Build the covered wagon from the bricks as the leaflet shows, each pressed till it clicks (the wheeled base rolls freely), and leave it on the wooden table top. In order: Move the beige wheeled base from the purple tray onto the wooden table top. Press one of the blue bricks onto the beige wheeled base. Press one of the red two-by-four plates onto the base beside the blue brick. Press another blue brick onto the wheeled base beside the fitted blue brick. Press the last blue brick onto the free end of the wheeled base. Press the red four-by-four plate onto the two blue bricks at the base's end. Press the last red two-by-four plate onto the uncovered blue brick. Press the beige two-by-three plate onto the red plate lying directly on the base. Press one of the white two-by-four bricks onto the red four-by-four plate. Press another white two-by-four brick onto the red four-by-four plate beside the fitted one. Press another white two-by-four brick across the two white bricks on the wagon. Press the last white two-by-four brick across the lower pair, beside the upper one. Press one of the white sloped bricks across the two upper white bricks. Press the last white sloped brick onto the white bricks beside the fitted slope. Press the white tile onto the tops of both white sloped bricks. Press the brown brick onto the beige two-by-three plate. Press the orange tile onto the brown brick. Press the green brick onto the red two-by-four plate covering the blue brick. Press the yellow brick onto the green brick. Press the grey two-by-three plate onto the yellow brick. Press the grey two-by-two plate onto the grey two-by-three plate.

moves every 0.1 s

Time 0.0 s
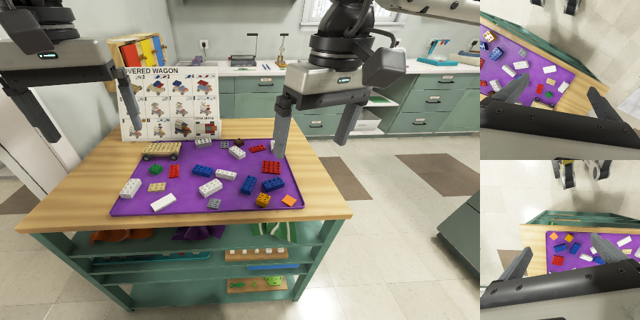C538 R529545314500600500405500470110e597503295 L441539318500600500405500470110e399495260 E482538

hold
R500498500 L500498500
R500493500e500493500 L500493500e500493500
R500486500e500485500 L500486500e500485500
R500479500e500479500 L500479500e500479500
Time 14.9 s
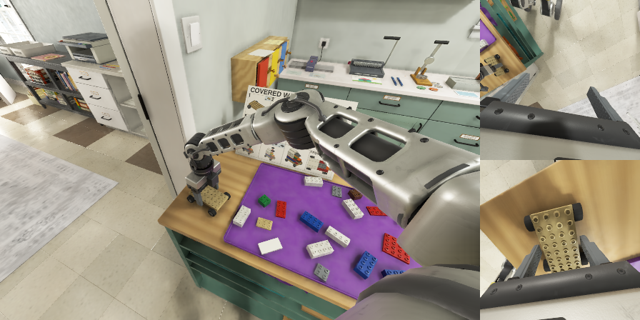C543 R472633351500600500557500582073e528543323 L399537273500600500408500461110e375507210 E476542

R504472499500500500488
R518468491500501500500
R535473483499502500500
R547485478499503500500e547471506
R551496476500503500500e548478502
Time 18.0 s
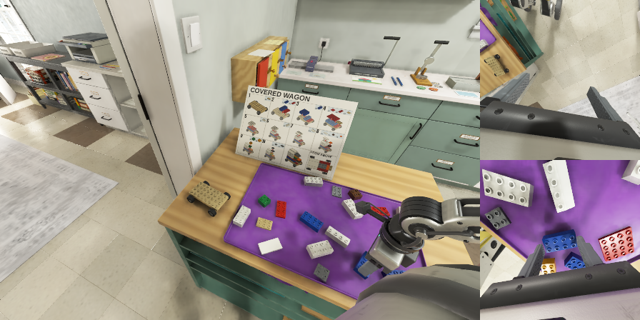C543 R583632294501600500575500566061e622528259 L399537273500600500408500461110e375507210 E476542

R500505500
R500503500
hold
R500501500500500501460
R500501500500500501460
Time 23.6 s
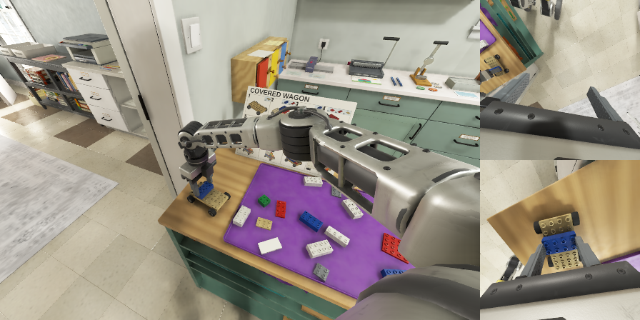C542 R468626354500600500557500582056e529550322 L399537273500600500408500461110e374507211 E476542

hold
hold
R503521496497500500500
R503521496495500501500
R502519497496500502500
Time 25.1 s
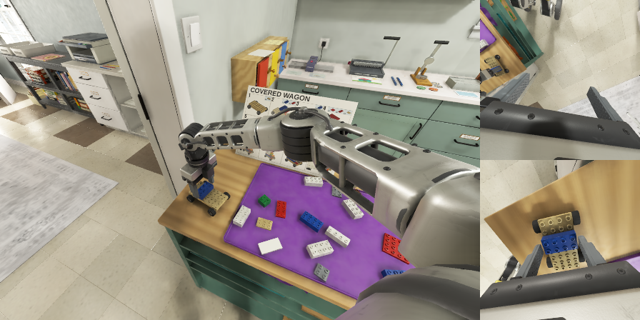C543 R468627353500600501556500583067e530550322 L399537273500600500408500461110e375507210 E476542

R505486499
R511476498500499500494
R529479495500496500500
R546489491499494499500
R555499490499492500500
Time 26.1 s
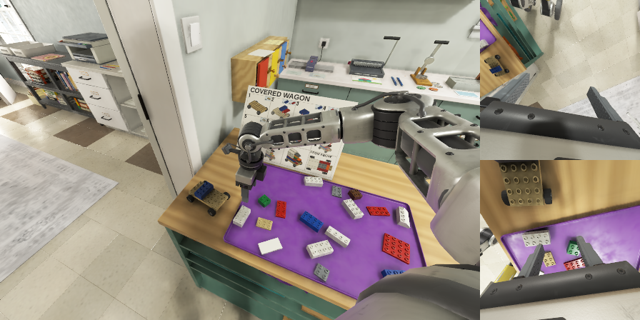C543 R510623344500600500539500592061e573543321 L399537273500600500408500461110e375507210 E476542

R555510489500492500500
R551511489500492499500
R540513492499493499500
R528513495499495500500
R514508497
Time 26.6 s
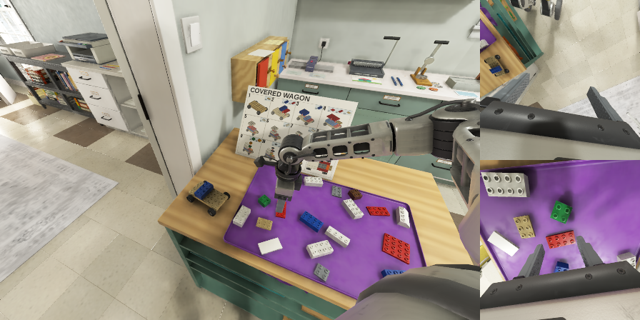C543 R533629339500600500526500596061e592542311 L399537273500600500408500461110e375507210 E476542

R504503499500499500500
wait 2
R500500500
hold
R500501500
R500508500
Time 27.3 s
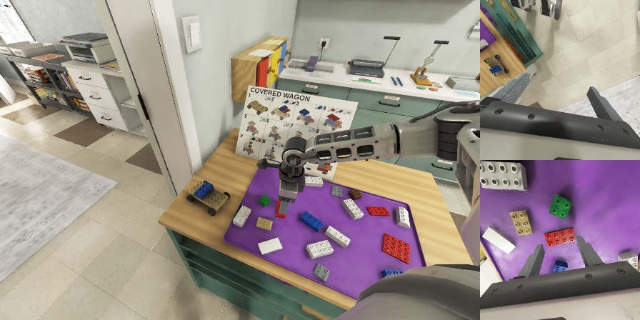C543 R535630339500600500526500597061e592542310 L399537273500600500408500461110e375507210 E476542

R499514500
R499516500e493504504
R500514500
R500509501
R500505500
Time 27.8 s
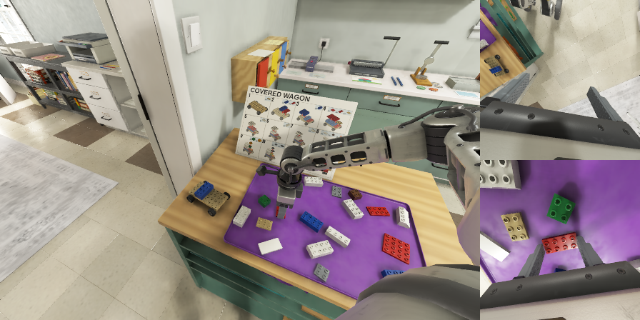C543 R534637339500600499526501597061e590545312 L399537273500600500408500461110e375507210 E476542

hold
hold
hold
R500501500500500500460
R500501500500500500460
R500501500500500500460
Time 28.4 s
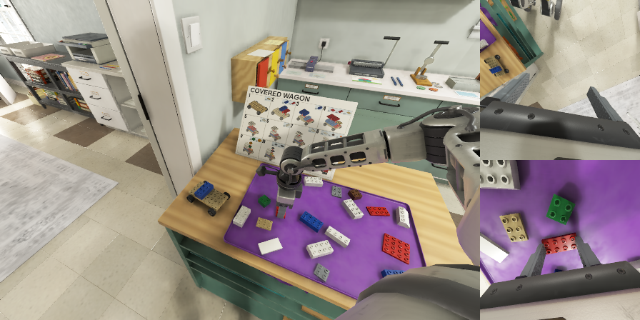C543 R534637339500600500526500597056e590545312 L399537273500600500408500461110e375507210 E476542

R500501500500500500490
R499494500500500500490
R496481501500500500490
R484472504500502500500
R468472507500505500500
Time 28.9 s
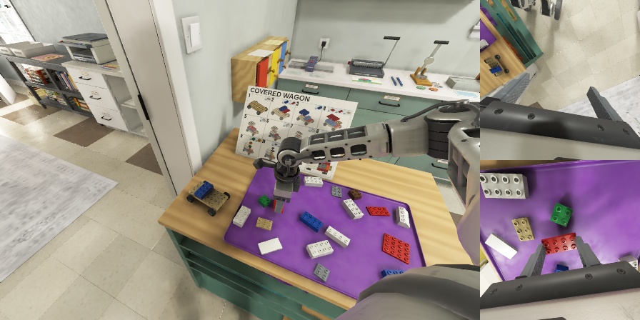C543 R530629340500600500528500596056e590543312 L399537273500600500408500461110e374507210 E476542

R455477510500506500500
R450483511500507500500
R448488511500507500500e457500519
R447490510500507500500e453500517
R447490511500507500500e453500513
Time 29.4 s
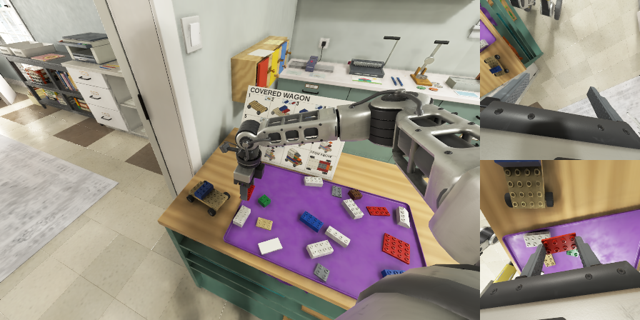C543 R503621346500600499540500592056e569542322 L399537273500600500408500461110e375507210 E476542

R447491511500507500500
R447491512501507500500
R448490513501507500500
R448491514500507501500
R449494515500507501500
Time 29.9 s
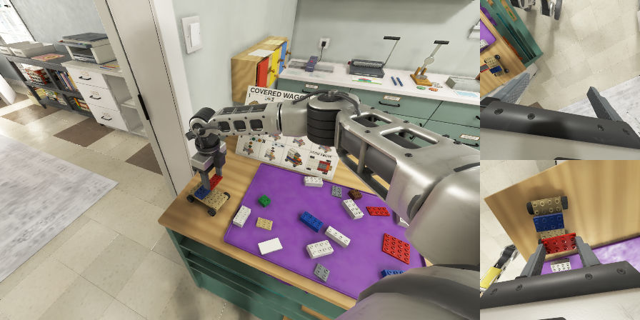C543 R475616353500600499552501586056e541544325 L399537273500600500408500461110e375507210 E476542

R453502515501506500500
R462513514501505500500
R475521510501504500500
R489525505
R498522503
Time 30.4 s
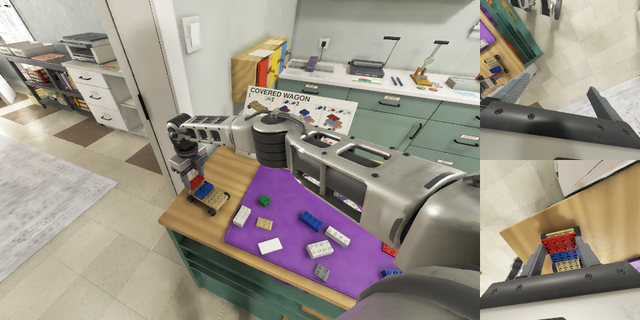C543 R460624358501600500558500582056e516549317 L399537273500600500408500461110e375507210 E476542

R501515502
R500508501
R500503500
hold
hold
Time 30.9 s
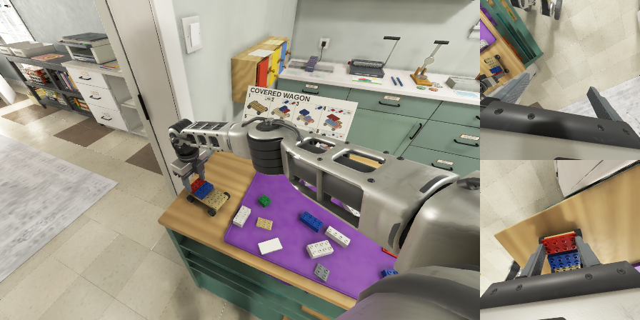C543 R460627359500600500557500582056e514551315 L399537273500600500408500461110e375507210 E476542

hold
R502501499
R503503498501500501500
R504503498
R503503498
R501504499
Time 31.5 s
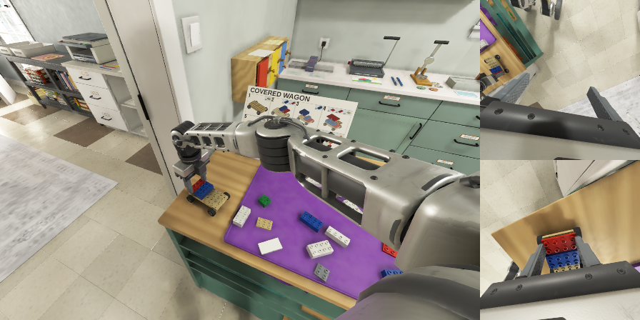C543 R462628358500600501557499582056e518552317 L399537273500600500408500461110e375507210 E476542

R500505499
R500507499
R501511498499500499500
R503516496
R504520495499499498500
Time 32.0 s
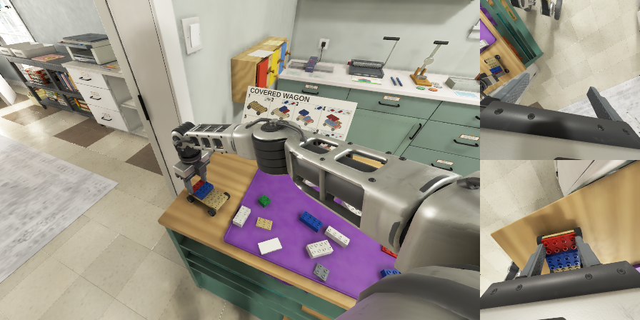C543 R462629358500600500557500582056e516553317 L399537273500600500408500461110e374507211 E476542

R504523495
R504525495
R504526495498500498500
hold
hold
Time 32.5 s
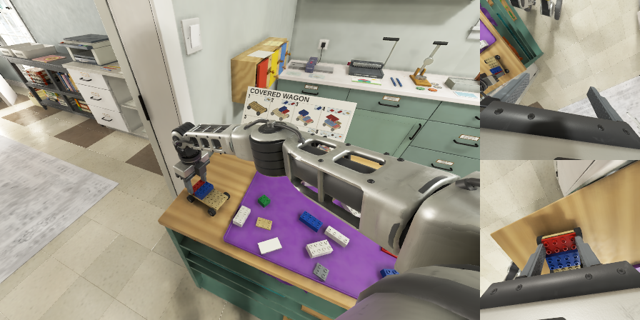C542 R461629359500600500557500582056e515553316 L399537273500600501408500461110e374507211 E476542

hold
R502512497499500499500
R500501500500500500500
R498497501
R499495501
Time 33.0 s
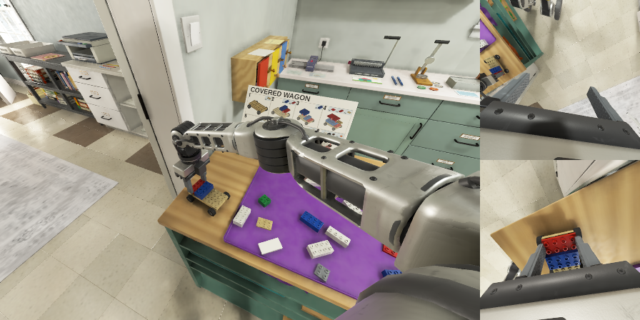C543 R462629358500600500557500582056e517552316 L399537273500600500408500461110e375507210 E476542

hold
hold
hold
hold
hold
R499501500501500500500
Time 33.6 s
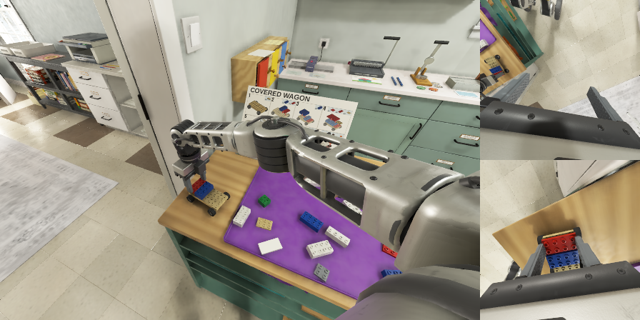C543 R461628358500600500557500582056e517552317 L399537273500600500408500461110e375507210 E476542

R499501499
R501502498
R502503499
R501504500
R500505500
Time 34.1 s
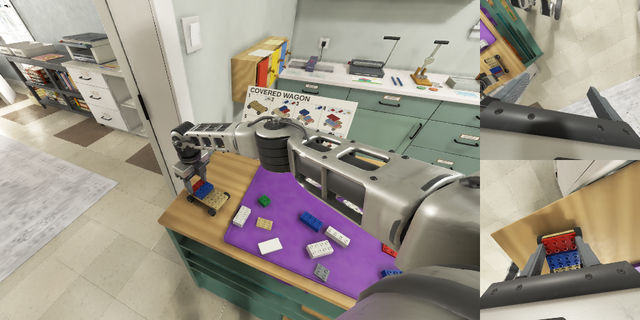C543 R462629358500600501557499582056e517552317 L399537273500600500408500461110e375507210 E476542

R501507498
R502510498499500499500
R503515497
R503518496498500499500
R504519495
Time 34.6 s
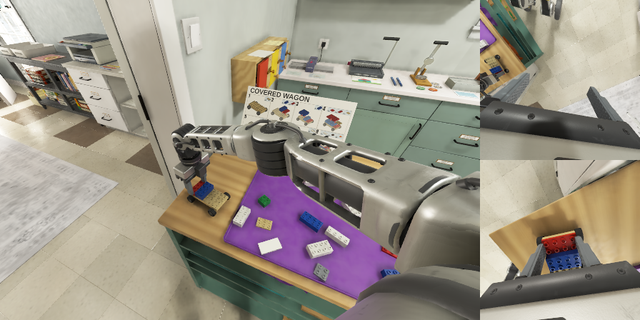C542 R462630358500600501557500582056e516553316 L399537273500600500408500461110e374507211 E476542

R504521495
R504522495
hold
R503522495498500498500
hold
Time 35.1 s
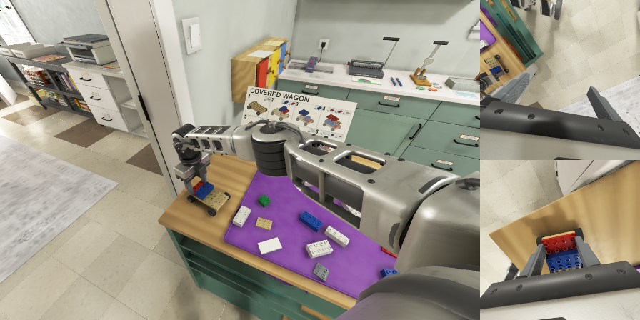C542 R462630358500600501557500582056e515553316 L399537273500600500408500461110e374507211 E476542

hold
hold
hold
R502511497500500499500
R500502500500500500511
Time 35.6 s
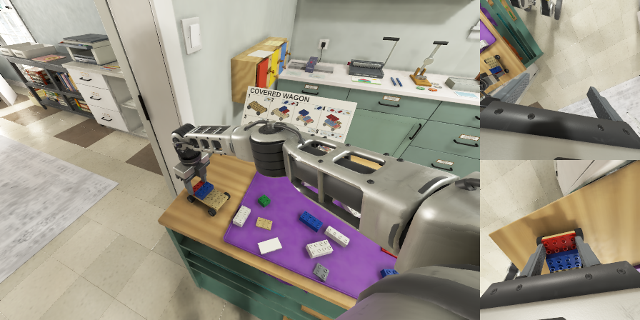C542 R462630358500600500557500582056e516553316 L399537273500600500408500461110e374507211 E476542

R499500501
R500501500500500500500
hold
R501497500
R501486500
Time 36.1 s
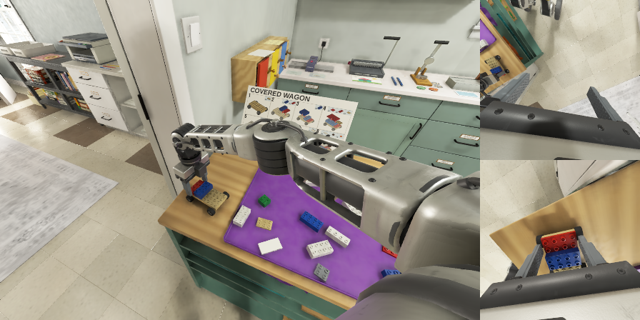C543 R462630358500600501557500582067e517553316 L399537273500600500408500461110e375507210 E476542

R503474498500500500494
R512472492500503500500
R524476484500505500500
R534483478500507500500
R541492474500509500500
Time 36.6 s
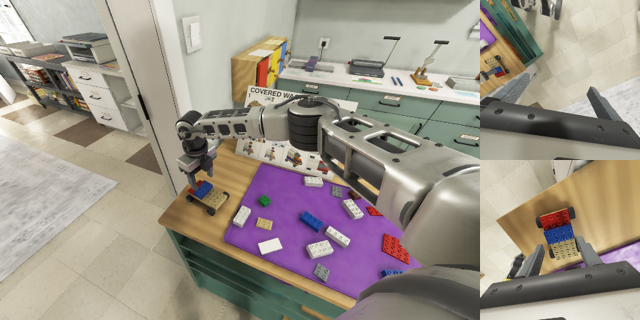C543 R470617352499600501562499578061e535544324 L399537273500600500408500461110e375507210 E476542

R546500472499510500500
R548504471499510500500
R549505472499511500500
R549505473499511500500
R549505474499510499500e549496490
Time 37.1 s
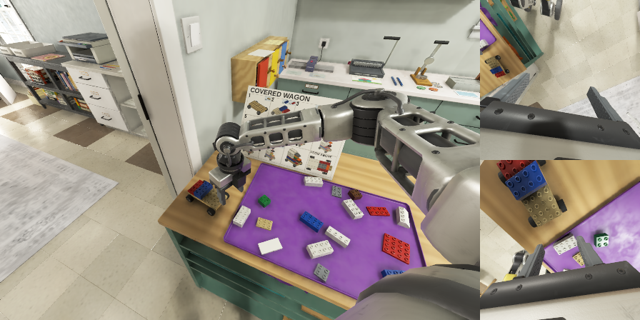C543 R495618337499600501576500565061e564543324 L399537273500600500408500461110e375507210 E476542

R550505474499510499500e546495487
R550505475499510500500e547495483
R550505475499510500500
R550504476500510499500
R550504477500510499500
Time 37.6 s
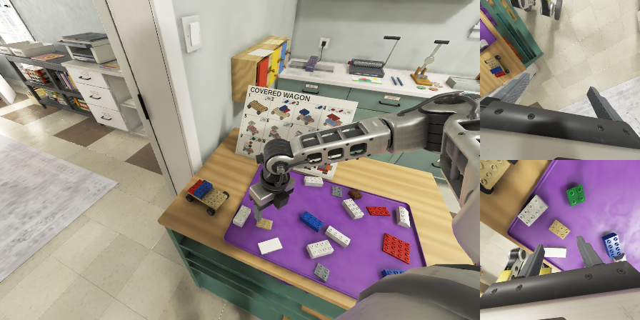C543 R522620323500600501587500549061e589540313 L399537273500600500408500461110e375507210 E476542

R550505477499510500500
R550505477499510500500
R551504477500510500500
R551504478500510500500
R550505478499510499500
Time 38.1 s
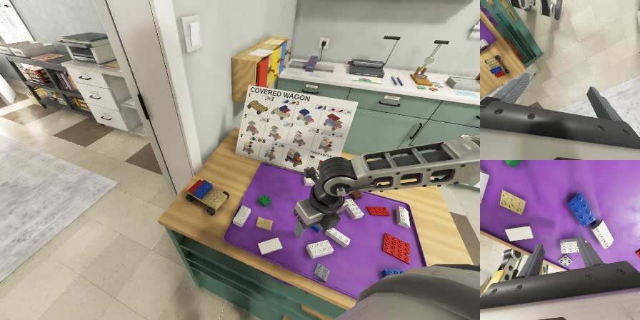C543 R546622311499600501594500534061e611536290 L399537273500600500408500461110e375507210 E476542

R550504478499510499500
R551504478500510500500
R551504477500510500500e517481445
R550504477500511500500e511483446
R550504478500511500500
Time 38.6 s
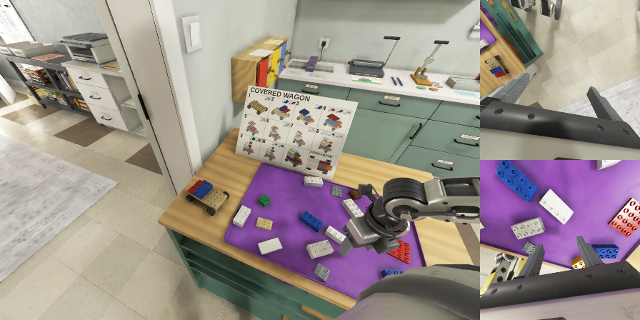C543 R575625297499600500599500514061e621526262 L399537273500600500408500461110e375507210 E476542

R550505477500510499500
R549506477500510499500
R542508480499509500500
R531510486500508500500
R518509492500505500500
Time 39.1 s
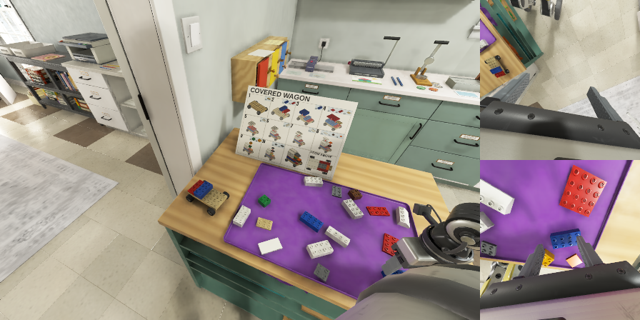C543 R598629286500600500600500496061e621518245 L399537273500600500408500461110e375507210 E476542

R508505497
hold
hold
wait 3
R499500500
hold
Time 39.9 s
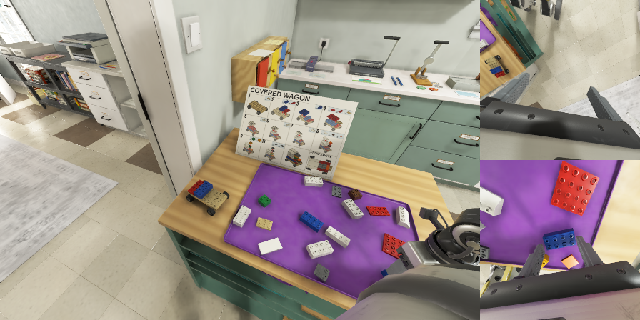C543 R600630285500600500600500495061e621518245 L399537273500600500408500461110e375507210 E476542

hold
hold
R500505500
R500509500500501499500
R500509500
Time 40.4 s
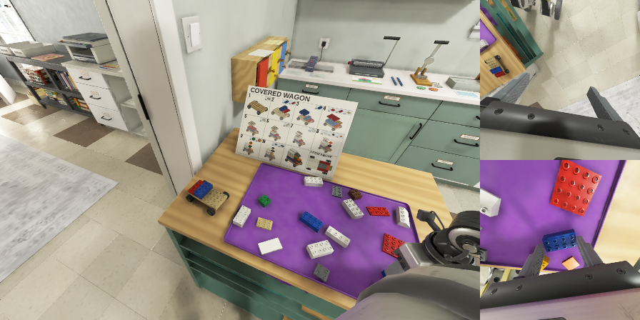C543 R600632285500600500600500494061e621519247 L399537273500600500408500461110e375507210 E476542

R500507501
R500504500
R500502500
R500501500
hold
R500501500500500500460
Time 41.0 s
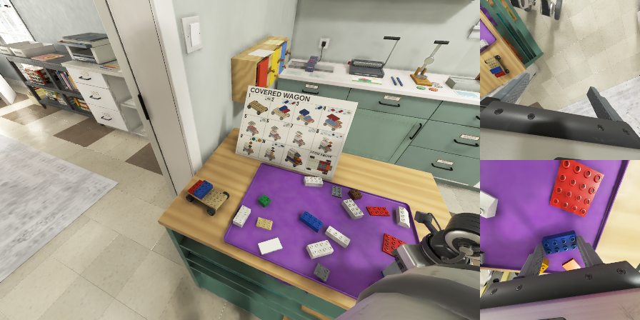C543 R600634285501600500600499494061e621521249 L399537273500600500408500461110e375507210 E476542

R500501500500500500460
R501501500500500500460
R501501500500500500490
R499494501500499500490e500498492
R495480503500499500490
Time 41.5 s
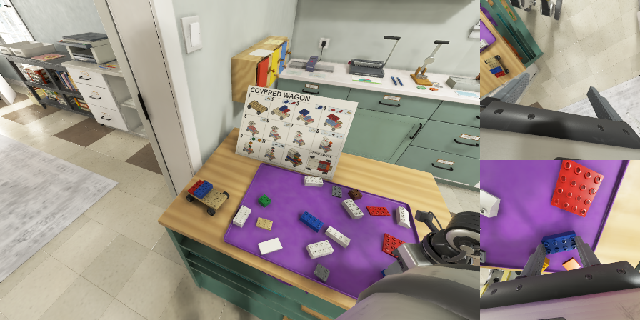C543 R600632286500600500600500494056e621520247 L399537273500600500408500461110e375507210 E476542

R482473508500497500500
R466476515500492500500
R454484522500489500500
R449492525500488500500
R448496526500488500500
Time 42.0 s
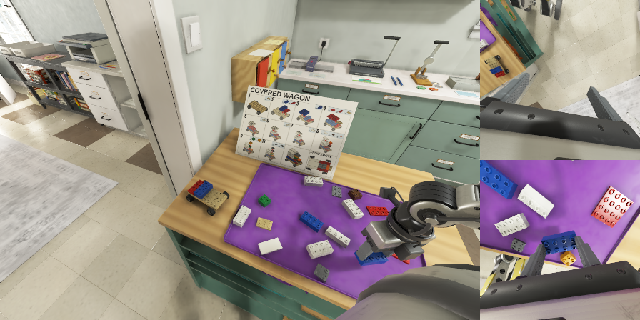C543 R579622296500600500599499511056e621522255 L399537273500600500408500461110e375507210 E476542

R448498525500489500500
R448498525500489500500
R448498525500488501500
R448497525500488501500
R448497525500489500500
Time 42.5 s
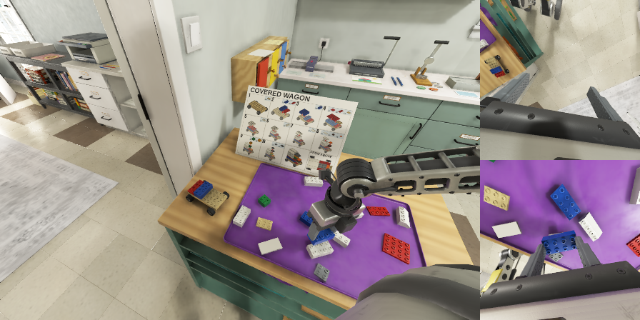C543 R551621310500600500595500532056e614534285 L399537273500600500408500461110e375507210 E476542

R448498525500489500500
R448498525500488501500e460510548
R448497525500488501500
R448497526501488500500
R448497525500488500500
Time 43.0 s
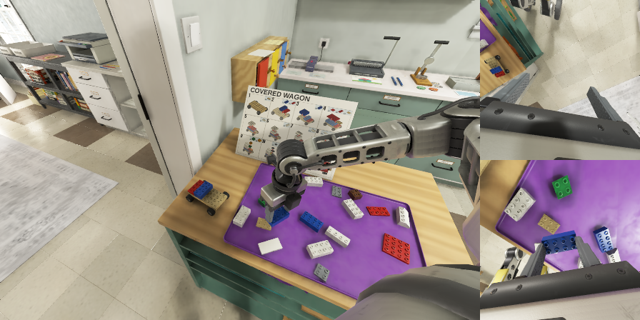C543 R524620324500600500586500552056e593540310 L399537273500600500408500461110e375507210 E476542

R448497525500488500500
R448497525500489501500
R448498525501489501500
R448498525501488500500
R448497525500488500500
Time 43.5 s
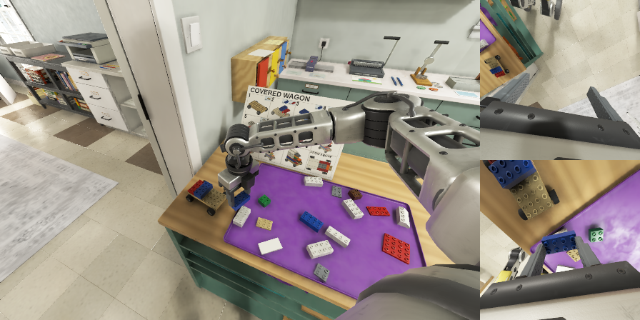C543 R496618338500600500572500569056e566543323 L399537273500600500408500461110e375507210 E476542

R450499524500489501500
R455502522501489501500
R463506518501489500500
R473511514501491500500
R484513509501494500500
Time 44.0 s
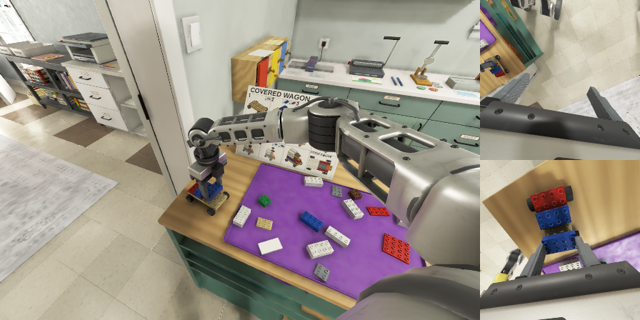C543 R476621348500600500558500581056e543546325 L399537273500600500408500461110e375507210 E476542

R493512504
R498508501
R500504501
hold
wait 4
R501500500
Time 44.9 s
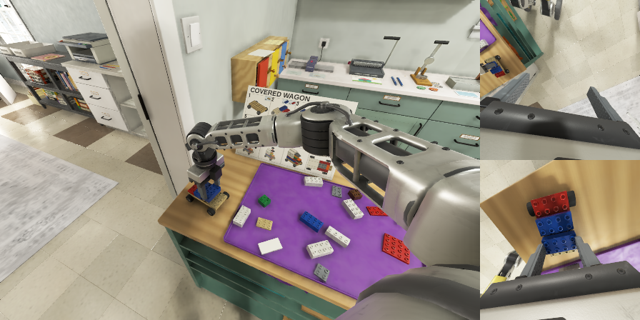C543 R475624349500600501557499582056e540548324 L399537273500600500408500461110e375507210 E476542

hold
hold
hold
R498500500
R496501501500499501500
R496502502
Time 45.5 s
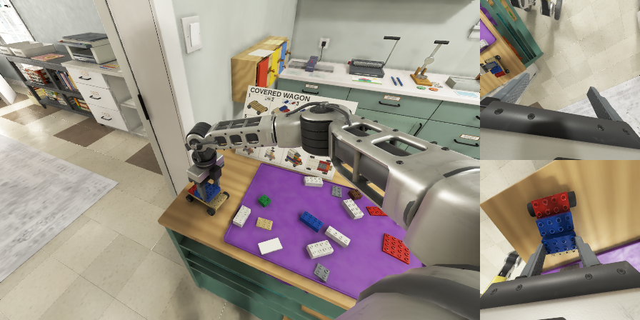C543 R475624349500600501557499582056e539549324 L399537273500600500408500461110e375507210 E476542

R497503502
R499504501
R500505500
R501507499
R502509498
